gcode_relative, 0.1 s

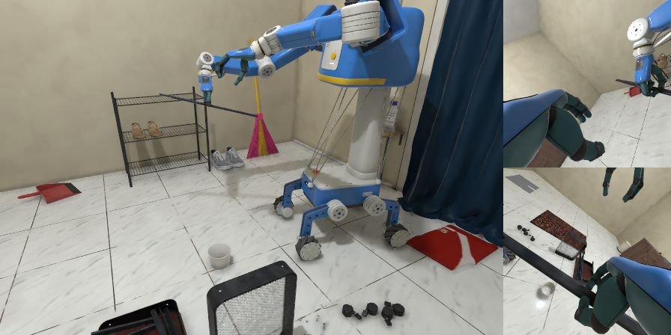R 670 -115 709, 0 0 -100, 15 99 0, 6, tips 17 31 107, 18 60 108, 7 45 62. L 602 128 863, 40 -14 -91, -86 28 -42, 50, tips 15 -15 124, 22 -79 125, 4 -80 125. Base. Camera 745 1261 983, -18 -90 -40, -98 20 0

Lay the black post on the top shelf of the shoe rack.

T1 G91 G1 X0.0 Y0.0 Z0.0 A0.0 B0.0 C0.0 S0.0
M100 (base) 12.5 -28.0 0.7
